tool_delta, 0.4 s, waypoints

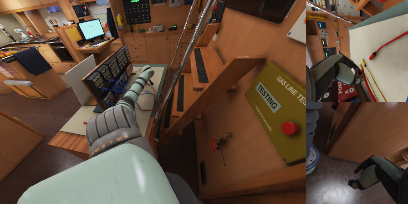R 232 871 -346, 0 100 0, 79 0 61, 13, tips 13 22 105, 13 57 105, 6 37 62. L -137 482 761, -63 74 24, -37 -1 -93, 1, tips 11 -29 104, 16 -48 106, 6 -38 53. Base. Head 62 42. Camera 1381, -7 70 71, 99 10 0

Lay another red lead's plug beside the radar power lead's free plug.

R500500500500500500501t500499500i500501500m500500500 L526498531494497493499t503485495i501514494m500500500 B500500500
